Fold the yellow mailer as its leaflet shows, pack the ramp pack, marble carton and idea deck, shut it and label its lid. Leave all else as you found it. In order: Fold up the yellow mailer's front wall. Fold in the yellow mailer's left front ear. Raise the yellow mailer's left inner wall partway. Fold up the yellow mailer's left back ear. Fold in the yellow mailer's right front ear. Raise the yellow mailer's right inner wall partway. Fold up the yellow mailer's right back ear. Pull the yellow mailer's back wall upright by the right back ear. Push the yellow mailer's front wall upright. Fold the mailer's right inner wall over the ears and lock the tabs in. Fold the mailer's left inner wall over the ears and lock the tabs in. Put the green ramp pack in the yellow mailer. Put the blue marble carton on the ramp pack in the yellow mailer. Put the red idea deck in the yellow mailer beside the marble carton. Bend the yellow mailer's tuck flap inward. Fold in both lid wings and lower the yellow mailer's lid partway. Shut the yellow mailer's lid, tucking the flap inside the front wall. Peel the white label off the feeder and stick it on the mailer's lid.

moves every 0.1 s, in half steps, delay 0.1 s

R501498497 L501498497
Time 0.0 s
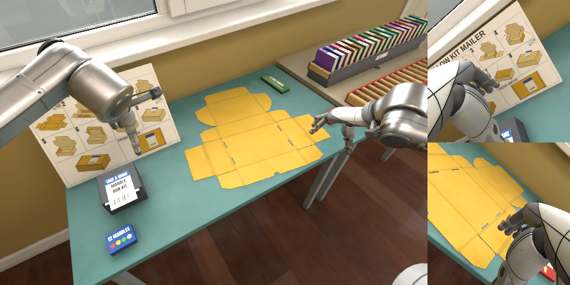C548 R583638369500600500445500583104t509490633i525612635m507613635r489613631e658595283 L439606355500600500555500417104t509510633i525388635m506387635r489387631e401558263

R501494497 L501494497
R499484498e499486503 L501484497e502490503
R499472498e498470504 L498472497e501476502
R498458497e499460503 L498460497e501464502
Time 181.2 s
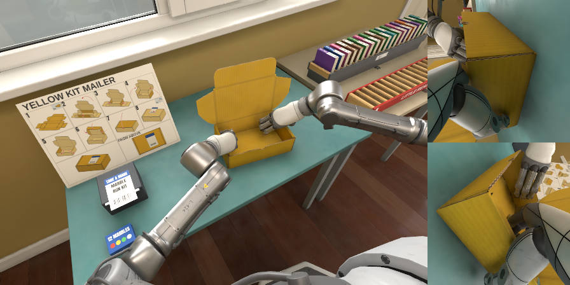C548 R549658405485586548404499472055t513515634i525586636m506587636r488586631e654621347 L497655389477558578404500472011t517462633i524434634m506436634r489438631e447620266

L500540500503500501500t501482493
L500542500t502482494i500503499
Ri502497499 L498540501t502482494
R504514502 L498536501511504502500t502482494
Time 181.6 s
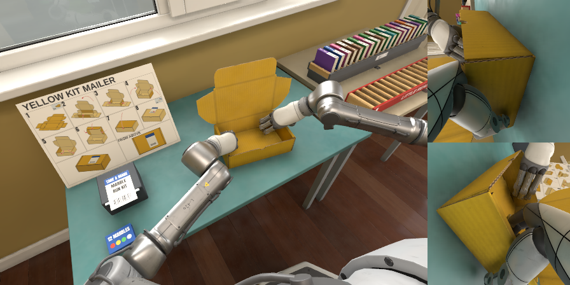C548 R549658405485586548404499472055t513515634i525586636m506587636r488586631e654621347 L497656389476561575404499471008t516462634i524439633m506439633r489438631e447620268

Lt502482494
Ri503496500 Lt502482494
Ri503496501 Lt502477490i500503498m500502499
L498526501t504464482i499511495m500506497r500502499
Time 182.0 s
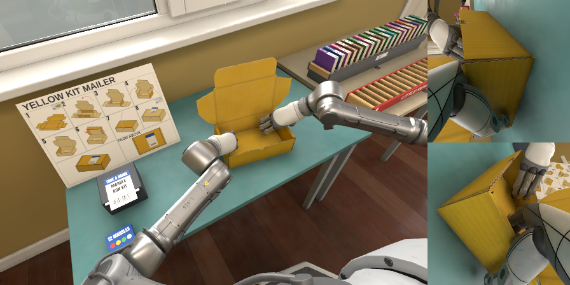C548 R549658405485586548404499472055t513515634i525587635m506587636r488586631e654621347 L497657389477563574404499471007t516462634i524439633m506439633r489438631e447619268

L500518500513504501500t505462480i499512495
L503510501t505461480i498513495m499508497r500504499
Ri502496500 L504502499t505461479r500503499
L504502499512506499500t505461479
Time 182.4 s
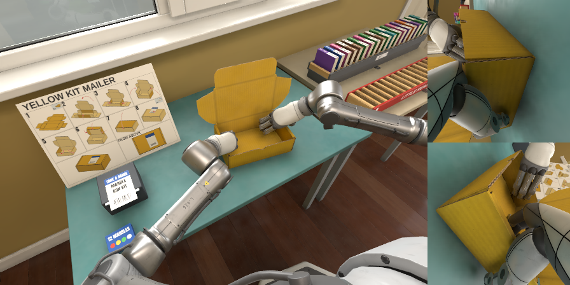C548 R549658405485586548404499472055t513515634i525586635m506587636r488586631e654621347 L497657389476562574405499470004t517460633i523441632m506440633r489440630e447619268

Ri502496501 Lt505461479i499512494r500503499
Ri502497501 L504502499t505461479
Lt505461479
Lt505461479r500504499
Lt505461479
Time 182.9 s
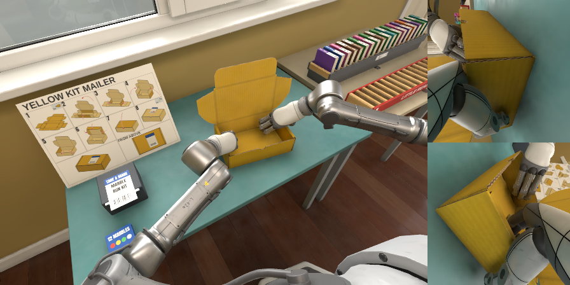C548 R549658405485586548404499472055t513515634i525586635m506587636r488586631e655621347 L497656389476562575404499470004t517460633i524441632m506440633r489440631e447619268

Lt505461479
Ri502498500 Lt505461479r500502499
Lt504464481i499511495
L503510501t504467484i499509496m500505497
L503516501512504499500t503470486i499507497m500505498
L500522500t503472487i498506498m500504498
L500528500511506502500t503473488i499505498m500503499
Ri501498500 L498534501t503474489i499505498
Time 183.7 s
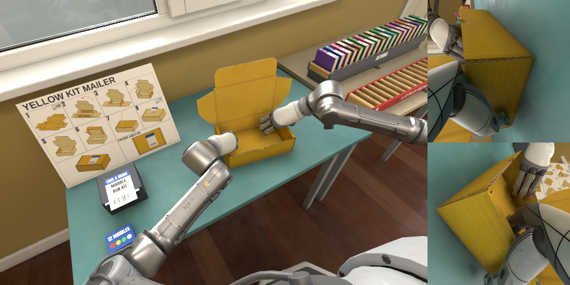C548 R549658405485586548404499472055t513515634i525586635m506587636r488586631e654621347 L497657389476562575405499470004t517461633i524441632m506440633r489440631e447620268

L498538501513504501500t503474490
Lt503475490i499504499
Lt503475490m500502499
Lt503475490
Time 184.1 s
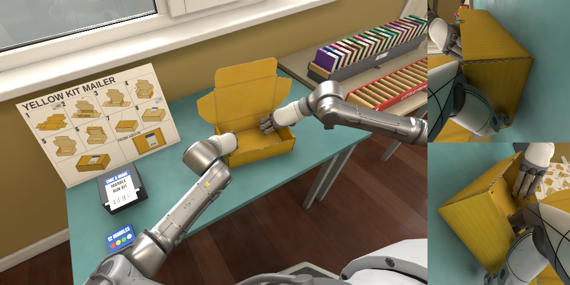C548 R549658405485586548404499472055t513515634i524586635m506587636r488586631e654621347 L497657389476562574405499470005t517461634i523441633m506440633r489440630e447619268

Lt503476490
L498536501t502476490
Ri502497501 Lt502476490
Lt502476490r500501500
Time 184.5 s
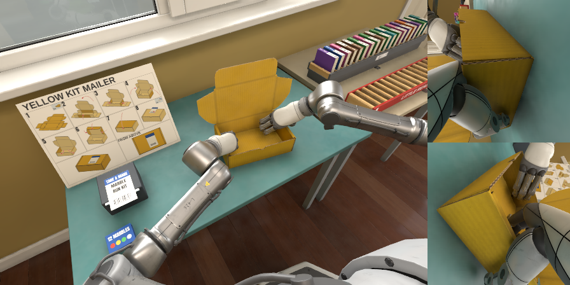C548 R549658405485586548404499472055t513515634i524586635m506587636r488586631e654621347 L497657389476562574405499470005t517461634i523441633m506440633r489440630e447619268

Lt502476490
Ri503498500 Lt502483494i500502499
Lt500495499i500501500m500501500
Lt500501500i500499500m500499500r500499500
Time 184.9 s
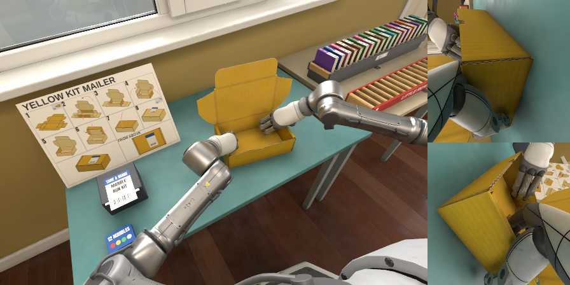C548 R549658404485586548404499472055t513515634i525586636m506587636r488586631e654621347 L497657389476562574405499470005t517462634i523441633m506440633r489440631e447619268

hold
Lt500499499i500498500m500498500r500498500
Lt500499499i500498500m500498500r500498500
Lt500500499i500496500m500496500r500496500
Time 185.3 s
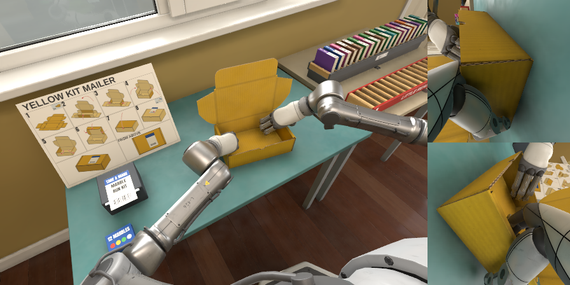C548 R549658405485586548404499472055t513515634i525586635m506587636r488586631e654621347 L498658389477563574404499471011t516466634i523439633m506439633r489439631e447619269

Lt499505499i500491501m500492501r500490500
Lt498510500i501486503m500488502r500489500
L491530501t498512500i501484502m500487501r500488501
Lt498511500i501485501m500487501r500487501
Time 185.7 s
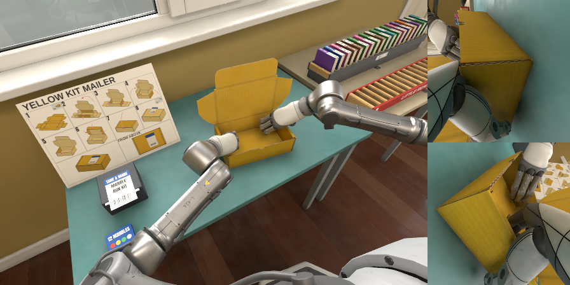C548 R549658405485586548404499472055t513515634i525587635m506587636r488586631e654621347 L498658389477564574404499471030t515473634i524427635m506428635r489427631e447619269

Ri502497500 Lt498509500i501487500m500489500r500488500
Li500493500
Li500496500m500496500
Ri502496501 Li500498500
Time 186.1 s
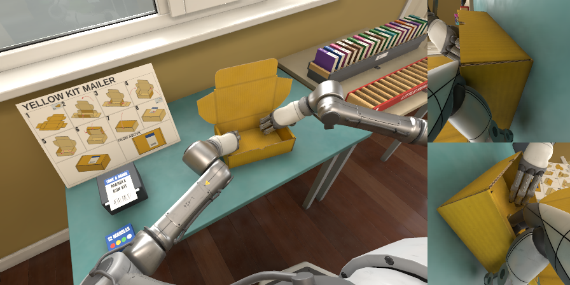C548 R549658405485586548404499472055t513515634i525587635m506587636r488586631e654621347 L498658389477564574404499471055t513484634i524412635m506415635r489414631e447619269

Li500499500
hold
Li500501500
Ri502497500 L491526501
L491510501514504503500
R504506499 L493490500510504500500
R510474490498502494500 L494466499502502496500i500501500
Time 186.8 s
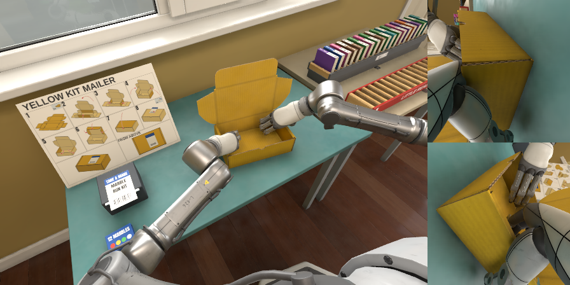C548 R549658405485586548404498472055t513515634i525586636m506587636r488586631e654621347 L498658389477564573404498471056t513485634i524412635m506414635r489414631e446618269

R515436480495504496500 L498444494491502494500i500502500
R517406472493504497500i499500499 L504434485479500490500
R520406469492506498500i498502499 L507436478470498489500e464430536
R525412473486512500500 L507440478465498488500e467426540
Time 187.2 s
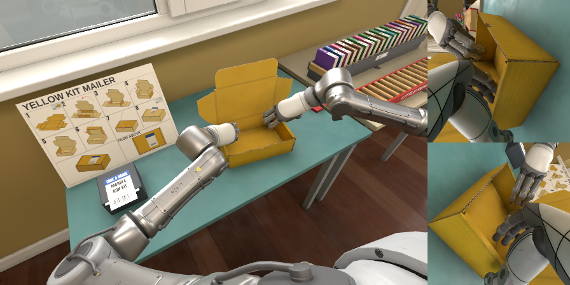C548 R552645401488589544403499474054t513515634i526584635m506587636r488586631e658617349 L497647387481573566404501471055t513485634i524414635m506414635r489414631e440609272

R532424476481518501500i499502500 L504444481464496486500
R534440479479524502500 L499444477465492485500
R536454482478526503500 L492444471467486484500
R535462484476526504500 L486448469472480483500
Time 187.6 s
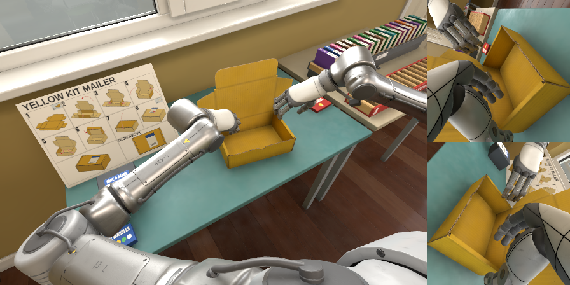C548 R559631396492594534401496488055t513515634i525586635m506587636r488586631e662612351 L498636382486588545406503466055t513485634i524414635m506414635r489414631e434595279

R531468486481524504500 L480454467475476481500
R520480491488514501500 L476458465478472481500
L477464467480474485500
L486478480487484492500
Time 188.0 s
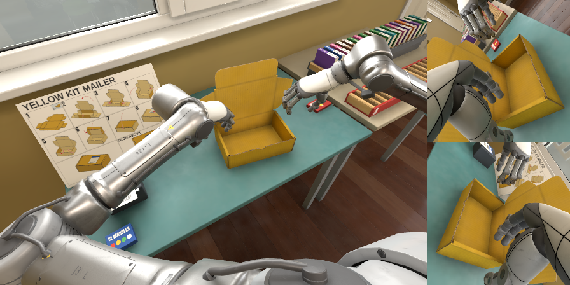C548 R564625393494597524400493502055t513515634i525586635m506587636r488586631e666611350 L494627374492596527414507449055t513485634i524414635m506414635r489414631e429587276

R500500500500500500500
L502500499500500500500
hold
hold
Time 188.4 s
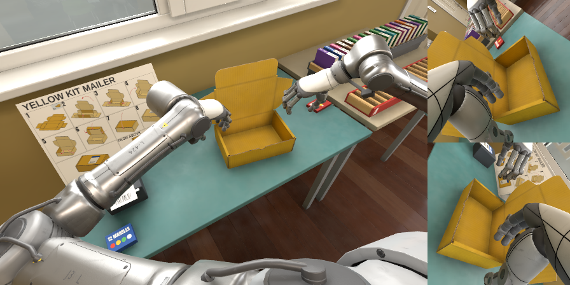C548 R564626393494597524400493502055t513515634i525586635m506587636r488586631e666611351 L492625373493597523417507445055t513485634i524414635m506414635r489414631e428585275

hold
hold
R503498498
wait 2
R507498500500502500500r500501500
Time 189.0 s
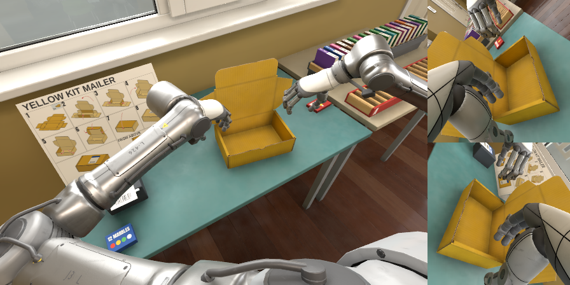C548 R564625393494597524400493502055t513515634i525586635m506587636r488586631e666611351 L492625373493597523417507445055t513485634i524414635m506414635r489414631e428585275

R539492515499516503500t499496500i500504500m500504499r500504500e520506484
R576484530501530504500t499493500i500507500m500507500r500508500e543504468
R597482536499538506500t498490500i500510500m500510500r500510500
R600480536498538504500t499491500i500509500m500508500r500508500
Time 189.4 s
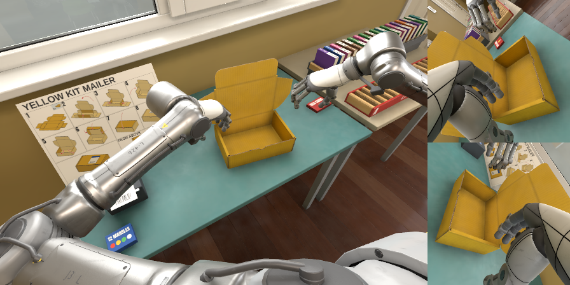C548 R575623397495597524402491516066t512510634i525592635m506592635r488593631e671611347 L492625373493597523417508445055t513485634i524414635m506414635r489414631e428586275

R597482536499538503500i500505500
R595480537499538503500m500502500
R597480536499538503500
R598480537499538503500e535494469 L501498497
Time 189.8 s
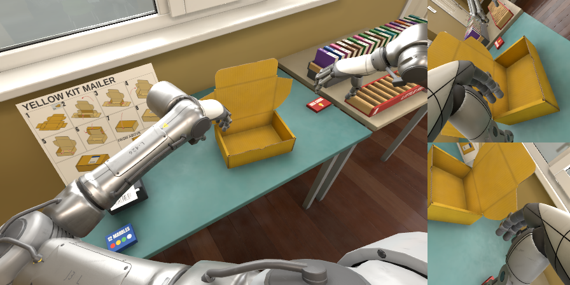C548 R593620404498597524409489540079t511503634i525598635m506598635r488599631e683609339 L492625373493597523417508445055t513485634i524414635m506414635r489414631e428585275

R598480537499538503500
R596480538499538503500
R595480537501538504500
R595480537501538504500
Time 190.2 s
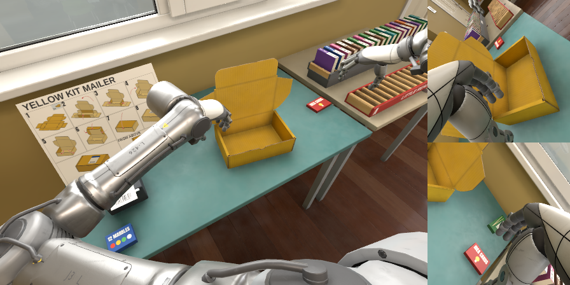C548 R616615414502597523426486566079t511503634i525598635m507599635r488599631e691607333 L493625372493597523417508445055t513485634i524414635m506414635r489414631e428585275

R598480537499538503500
R595478537499538503500
R595480537499538503500e507496495
R596480538499538503500
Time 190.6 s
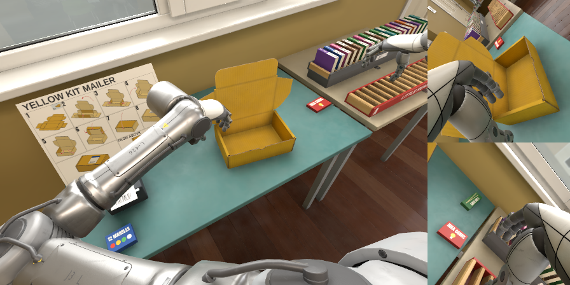C548 R636611422504598521447484584080t511503634i525598635m507599635r488599631e696604328 L493625373493597523417507445055t513485634i524414635m506414635r489414631e428585275

R596480538499538503500
R595478537499540503500
R595478537499540503500
R595478537499538503500
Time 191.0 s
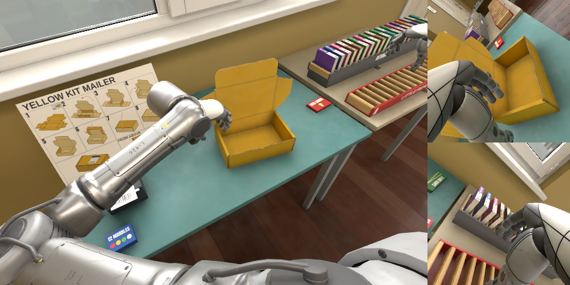C548 R657607430507598518473484595080t511503634i525598635m507599635r488599631e697603328 L493625373493597523417507445055t513485634i524414635m506414635r489414631e428586275

R595480537499538503500
R590480536499536503500
R556486522500524500500
R519492506
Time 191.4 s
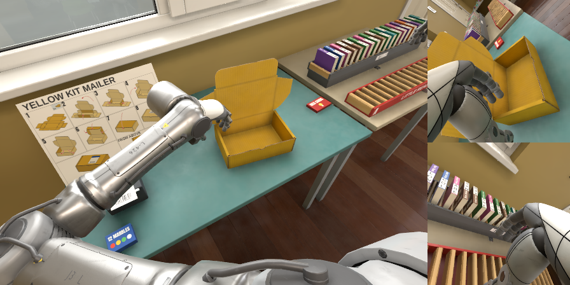C548 R676604438508599515499485599080t511503634i525598635m506599635r488599631e698599331 L493625373493597523417507445055t513485634i524414635m506414635r489414631e428586275

hold
hold
hold
hold
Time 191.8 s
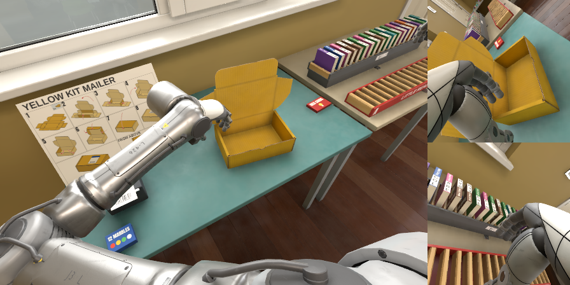C548 R677603438509598515501485599080t511503634i525598635m506599635r488599631e698598332 L493625373493597523417507445055t513485634i524414635m506414635r489414631e428586275

R497498499
hold
hold
hold
Re512482497
